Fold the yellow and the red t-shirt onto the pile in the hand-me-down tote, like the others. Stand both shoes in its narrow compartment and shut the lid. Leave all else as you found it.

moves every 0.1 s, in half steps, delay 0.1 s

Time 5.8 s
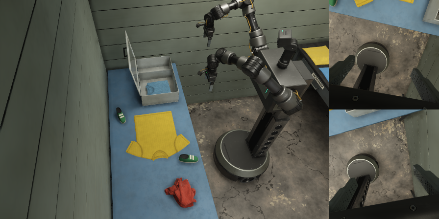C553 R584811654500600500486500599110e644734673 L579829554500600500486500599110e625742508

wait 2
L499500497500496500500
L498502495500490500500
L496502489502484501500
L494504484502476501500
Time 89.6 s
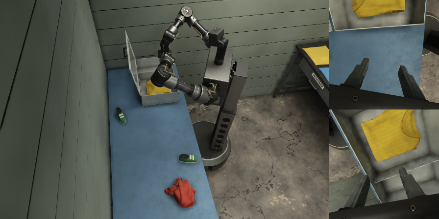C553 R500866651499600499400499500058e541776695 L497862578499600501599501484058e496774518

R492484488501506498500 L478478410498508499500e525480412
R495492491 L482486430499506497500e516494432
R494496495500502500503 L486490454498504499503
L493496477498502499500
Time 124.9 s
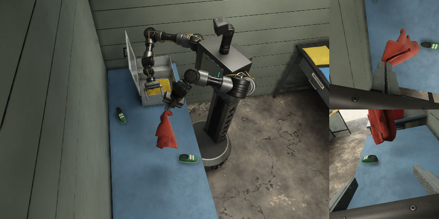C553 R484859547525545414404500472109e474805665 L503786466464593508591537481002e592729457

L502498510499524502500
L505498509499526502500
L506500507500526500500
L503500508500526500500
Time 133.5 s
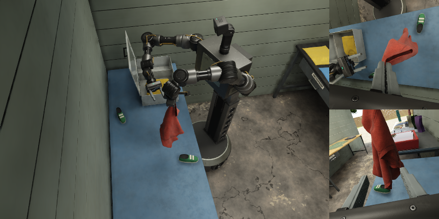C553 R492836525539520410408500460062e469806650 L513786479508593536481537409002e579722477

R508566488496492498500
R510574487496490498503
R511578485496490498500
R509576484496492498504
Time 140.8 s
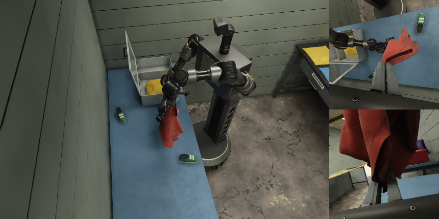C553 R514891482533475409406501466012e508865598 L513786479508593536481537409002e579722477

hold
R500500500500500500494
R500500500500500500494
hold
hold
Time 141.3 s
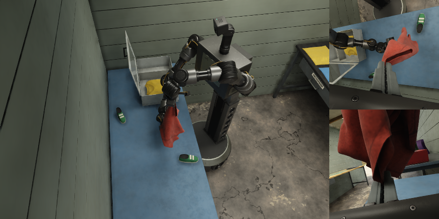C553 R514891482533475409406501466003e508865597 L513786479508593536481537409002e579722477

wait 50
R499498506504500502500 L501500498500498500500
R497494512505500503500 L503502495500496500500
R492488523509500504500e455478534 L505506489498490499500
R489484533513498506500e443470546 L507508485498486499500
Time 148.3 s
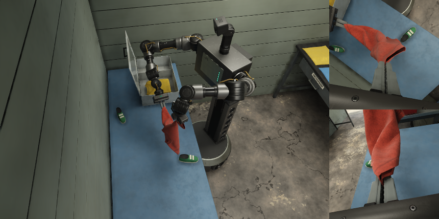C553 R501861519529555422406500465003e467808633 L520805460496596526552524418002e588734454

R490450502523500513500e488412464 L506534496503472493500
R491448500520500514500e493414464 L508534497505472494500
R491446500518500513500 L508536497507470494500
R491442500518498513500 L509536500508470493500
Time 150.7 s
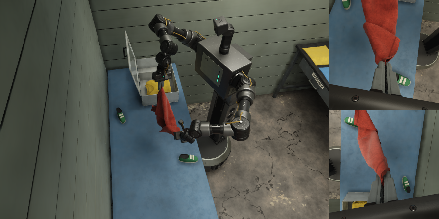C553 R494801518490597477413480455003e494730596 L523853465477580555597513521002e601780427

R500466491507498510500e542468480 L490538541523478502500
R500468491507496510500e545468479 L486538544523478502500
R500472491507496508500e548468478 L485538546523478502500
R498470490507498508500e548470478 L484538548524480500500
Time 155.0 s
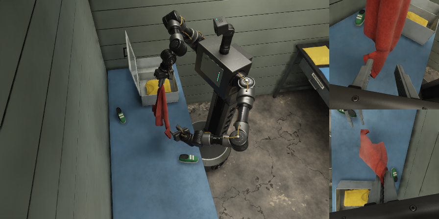C553 R493789513478597487418474449003e513720586 L517872485457558569585500553043e606808426

L502500501500500500511
L503500499502500501500
L503498495504500502507
L508496488505498503500
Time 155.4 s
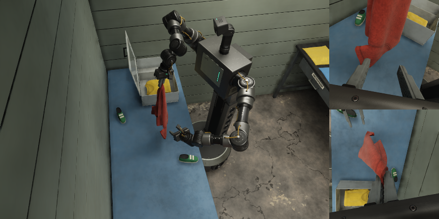C553 R493789513478597487418474449003e513720586 L517872485456557570585500553061e607808426

L514490480506498505507
L522488471506498505500
L527484460506498505506
L533482452507498503500
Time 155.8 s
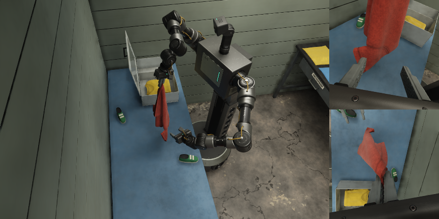C553 R493789513478597487418474449003e513720586 L521870479454553571584500554074e613808425

L539478443507498503507
L545476435507500503500
L551474429506500505507e556476493
L552470425506498505500
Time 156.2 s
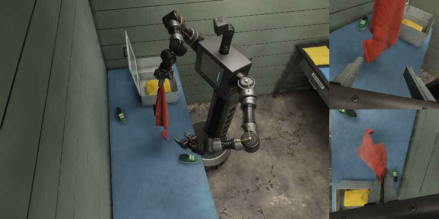C553 R493789513478597487418474449003e513720586 L529865467452548573584500555088e624805423

L552470425505498504500
L543476441505500503500
L530482459504500502500
L515490478
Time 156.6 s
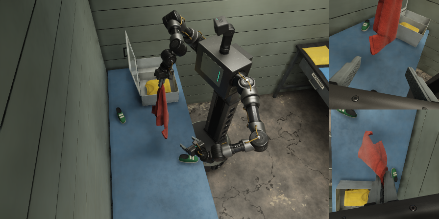C553 R494788513478597487418474449003e512720586 L538860454450544574583500556088e633802422

L503496493500500500503
L499500502
hold
hold
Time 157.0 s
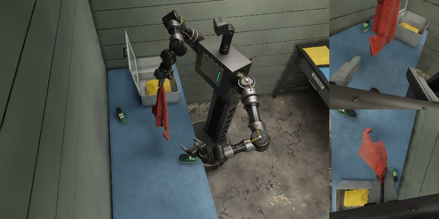C553 R493789513478597487418474449003e513720586 L538860454450544574583500556091e633801422

hold
hold
hold
hold
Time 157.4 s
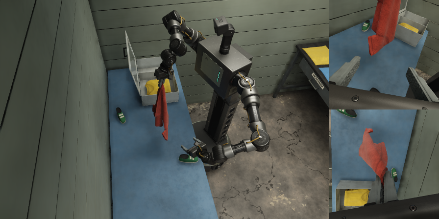C553 R493789513478597487418474449003e513720586 L539860453450544574583500556091e633801422

hold
hold
hold
hold
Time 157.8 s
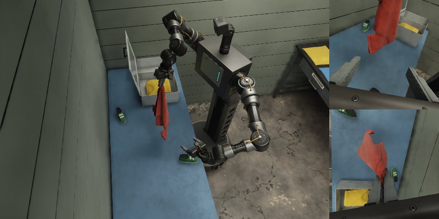C553 R493789513478597487418474449003e513720586 L539860454450544574583500556091e633801422

hold
hold
hold
hold
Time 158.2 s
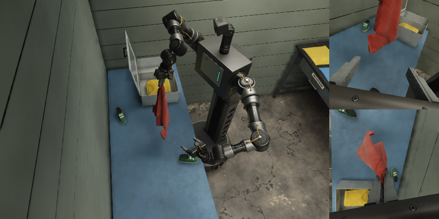C553 R493789513478597487418474449003e513720586 L538860454450544574583500556091e633801422

hold
hold
hold
hold
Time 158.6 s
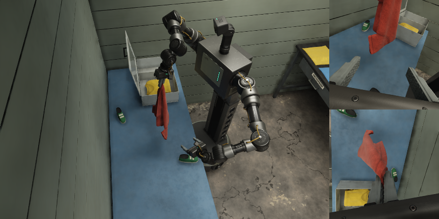C553 R493789513478597487418474449003e513720586 L538860454450544574583500556091e633801422

hold
hold
hold
hold
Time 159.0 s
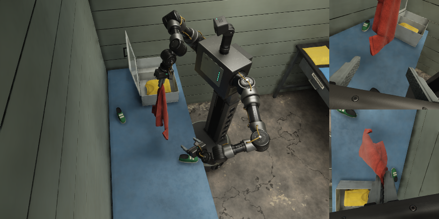C553 R493789513478597487418474449003e513720586 L538860454450544574583500556091e633801422

hold
hold
hold
hold
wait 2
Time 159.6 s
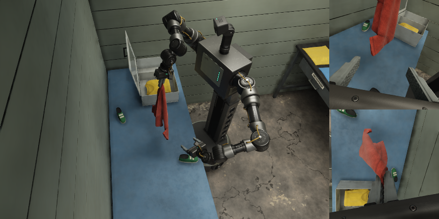C553 R493789513478597487418474449003e513720586 L538860454450544574583500556091e633801422

hold
hold
hold
hold
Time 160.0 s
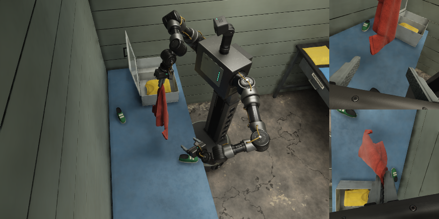C553 R493789513478597487418474449003e513720586 L538860454450544574583500556091e633801422

hold
hold
hold
hold
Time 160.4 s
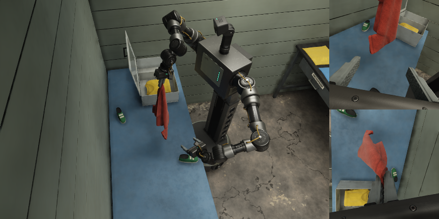C553 R493789513478597487418474449003e513720586 L538860454450544574583500556091e633801422

hold
hold
hold
hold
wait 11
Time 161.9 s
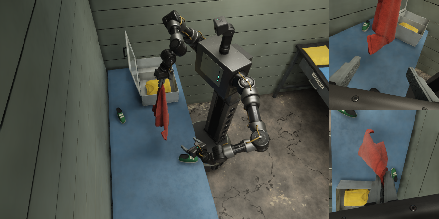C553 R493789513478597487418474449003e513720586 L538860454450544574583500556091e633801422

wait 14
R499500502500498500500 L499498502
R501500503501496498500 L498498504
R501500503500494500500 L495496506502502501500
R503498503500490500500 L493494510502502501497
R503498503500486500500 L490490513502502501500
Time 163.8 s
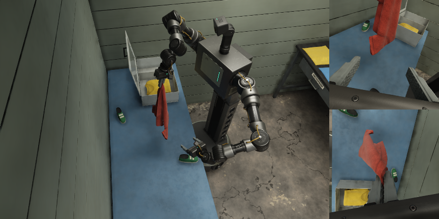C553 R494789514478597486420474446003e512719587 L538859454450544575583500555091e632801422

R504500506500484500500 L489488515502502501500
R506500507500482500500 L488486516504504502500
R506498507498482499500 L488486516504504502500
R504498506498482499500 L488486516504504502500
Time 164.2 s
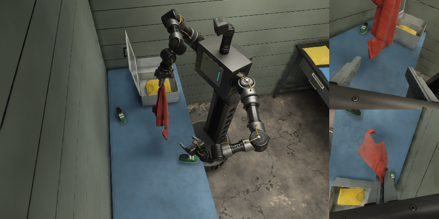C553 R494789514480597484426475437003e510719590 L536857457452542577584500554088e630802422

R504500506500482500500 L488488516502504501497
R506500507500480500500 L487488518502504501500
R506500507500480500500 L487486518504504502500
R504498506500480500500 L487486518
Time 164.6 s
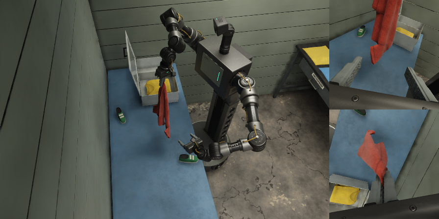C553 R495789516483597481435474428003e508719593 L533854460453540579586499551085e628802422

R504498506500480500500 L487486518503504503497
R506498507500482500500 L488486516
R506500507500482500500 L488486516502504501500
R506500505500480500500 L487486518502504501500
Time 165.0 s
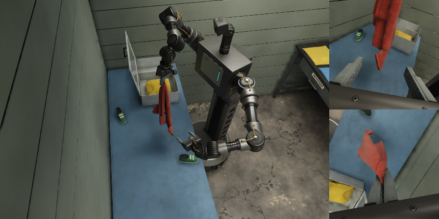C553 R496788517485597479445474420003e507719596 L531852464454538580587500549082e626802422

R506500507500480500500 L487488518504504502500
R504500506501482498500 L489488519504504502500
R504498506501482498500 L490486517504504502496
R506498507500480500500e500496513 L488484516504504502500
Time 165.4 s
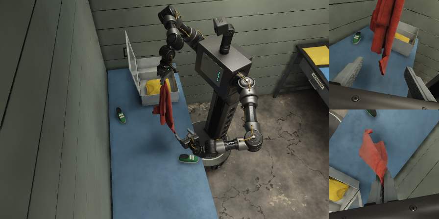C553 R497789518488597478456475414003e506719598 L528849467457536582588499547082e623802423

R506500507500480500500 L488486516504504502495e485494500
R506500507500480500500 L487486518
R504500506500482500500 L487486518502502501500
R505498509500482500500 L487488518504504502500
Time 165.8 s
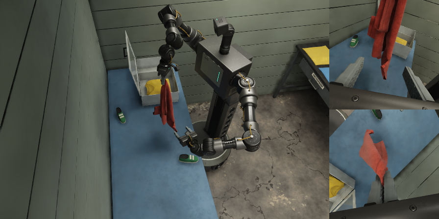C553 R498789519491597476468475409003e505718600 L526846471458534584589499545077e620801423

R506500507500482500500 L488488516
R506500507500480500500 L488488516504504502500
R506500507500480500500 L488486516503504503496
R506498507500480500500 L487486518
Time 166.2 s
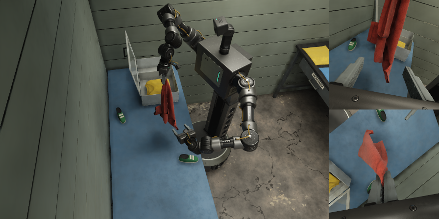C553 R499789520494597475481475405003e504718603 L524844474460532586591499542077e617802423

R506498507500482500500 L487486518502504501496
R506500507500482500500 L487486518502504501500
R504500506498480499500 L488486516504504502500
R504500506498482499500 L488486516
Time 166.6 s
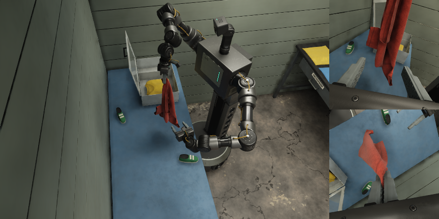C553 R500788522497597475493475404003e503719605 L521841478462530587592500540072e614802424

R504500506500484500500 L489488515504504502500
R506500507500486500500 L491490514
R505498504501488498500 L493492510502502501497
R503498503501490498500 L494494508502500501497
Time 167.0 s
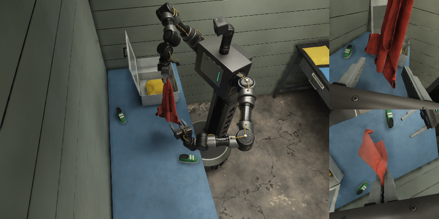C553 R501789523500597474504474403003e502719606 L519839480464528589592500538072e612802424

L496496505502500501497
hold
hold
R502500501
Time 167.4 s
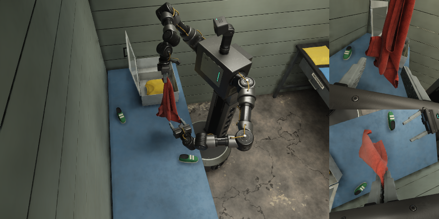C553 R501788523502597475507475404003e502719606 L518838481464527589593500538069e611803424

hold
hold
hold
hold
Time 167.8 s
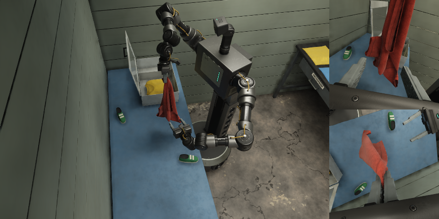C553 R501789523502597475507475404003e502719606 L518838481464527589593500538069e611803424

hold
hold
hold
hold
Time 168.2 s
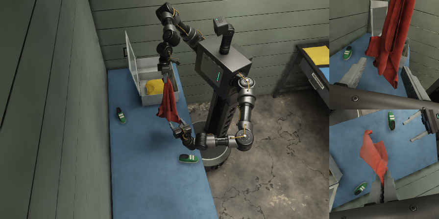C553 R501789523502597475507475403003e502719606 L518838481464527589593500538069e611803424

hold
hold
hold
hold
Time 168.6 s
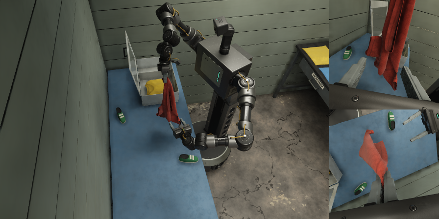C553 R501789523502597475507475403003e502719606 L518838481464527589593500538069e611803424

hold
hold
hold
hold
hold
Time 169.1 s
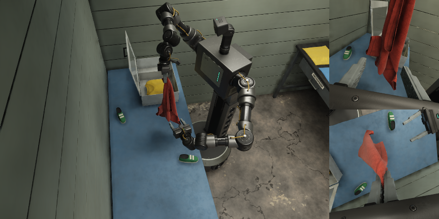C553 R501789523502597475507475404003e502719606 L518838481464527589593500538069e611803424

hold
hold
hold
hold
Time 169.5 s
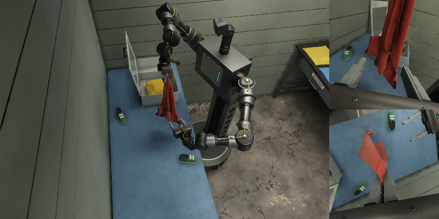C553 R501789523502597475507475403003e502719606 L518838481464527589593500538069e611803424

hold
hold
hold
hold
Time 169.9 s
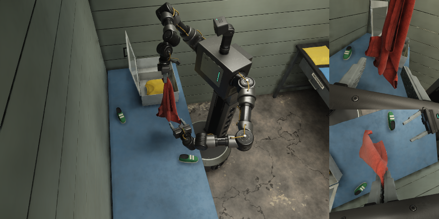C553 R501789523502597475507475403003e502719606 L518838481464527589593500538069e611803424

hold
L498500508498502499500
L496502518498506499494
L491504533498510499500
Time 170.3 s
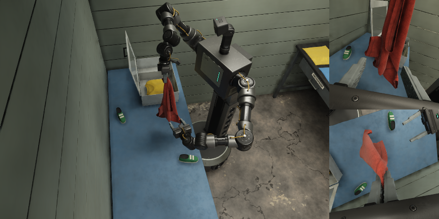C553 R501788523502597475507475403003e502719606 L518839483465528589593500536069e610802424

L486508544498512499488
L485510552497512501500
L484512554497514501494
L486512553496516498500
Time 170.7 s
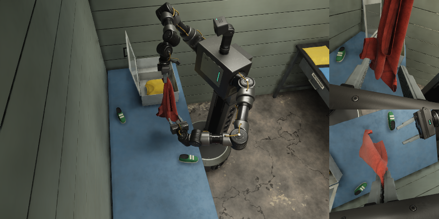C553 R501789523502597475507475403003e502719606 L515841492473529592596500528051e602803427

L488510550496516498497
L492510547498512499500
L493512543498508499500
L493510539
